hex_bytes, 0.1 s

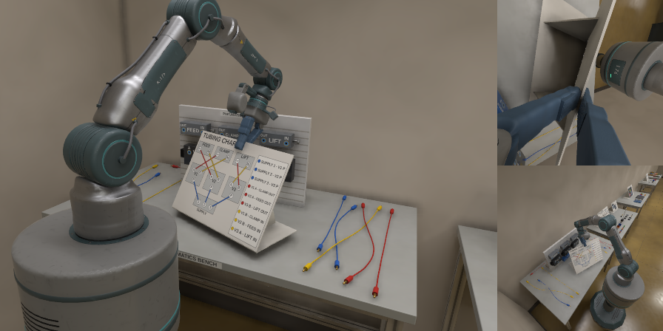R -18 318 1172, -34 87 -36, -61 -50 -62, 2. Base. Camera 593, 1 31 95, 100 -3 0

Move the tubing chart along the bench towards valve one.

7A184F82A80085F733FFF800800800
